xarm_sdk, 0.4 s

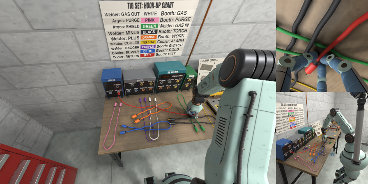R 403 -263 16, -1 -17 -99, 100 -6 0, 10, tips 0 -18 147, 3 3 148, -15 8 146. Base. Head -8 46. Camera 52 200 685, 69 -10 -72, -14 -99 0
arm.set_servo_cartesian([402.7, -262.5, 16.4, -180.0, 9.5, 86.3])
arm.set_gripper_position(60)
arm.move_thumb(0.0, -17.8, 147.0)
arm.move_index(2.9, 2.6, 147.7)
arm.move_middle(-15.2, 8.5, 146.2)
base.move(0.0, 0.0, 0.0)
head.move(-7.9, 46.0)

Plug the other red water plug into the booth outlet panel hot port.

arm.set_servo_cartesian([402.1, -263.3, 20.5, -179.9, 9.6, 86.3])
arm.set_gripper_position(117)
arm.move_thumb(0.0, 7.8, 132.8)
arm.move_index(-24.0, -13.9, 122.0)
arm.move_middle(12.0, -7.4, 127.7)
